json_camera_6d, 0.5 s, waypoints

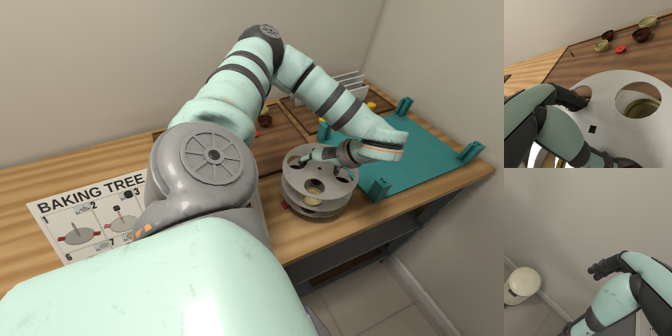R 580 460 -118, 3 65 76, 92 -31 23, 81, tips 13 -10 103, 18 89 104, 3 90 105. L 184 1 637, 12 48 87, 93 26 -27, 71, tips 13 1 105, 18 -82 106, 3 -82 105. Base. Head 67 48. Camera 612, -3 -66 -75
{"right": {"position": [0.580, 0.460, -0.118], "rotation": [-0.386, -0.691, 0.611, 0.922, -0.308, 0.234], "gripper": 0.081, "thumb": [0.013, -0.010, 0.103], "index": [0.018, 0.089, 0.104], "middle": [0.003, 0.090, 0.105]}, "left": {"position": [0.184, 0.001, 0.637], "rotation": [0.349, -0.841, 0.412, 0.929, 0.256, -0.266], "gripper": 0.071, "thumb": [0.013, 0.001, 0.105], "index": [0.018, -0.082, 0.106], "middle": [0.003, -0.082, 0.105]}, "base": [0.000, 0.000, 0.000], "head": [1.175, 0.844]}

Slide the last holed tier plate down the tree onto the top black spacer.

{"right": {"position": [0.580, 0.460, -0.118], "rotation": [-0.386, -0.691, 0.611, 0.922, -0.308, 0.234], "gripper": 0.081, "thumb": [0.013, -0.010, 0.103], "index": [0.018, 0.089, 0.104], "middle": [0.003, 0.090, 0.105]}, "left": {"position": [0.185, 0.015, 0.652], "rotation": [0.352, -0.843, 0.407, 0.928, 0.260, -0.266], "gripper": 0.057, "thumb": [0.013, -0.003, 0.105], "index": [0.018, -0.079, 0.106], "middle": [0.003, -0.081, 0.105]}, "base": [0.000, 0.000, 0.000], "head": [1.174, 0.844]}
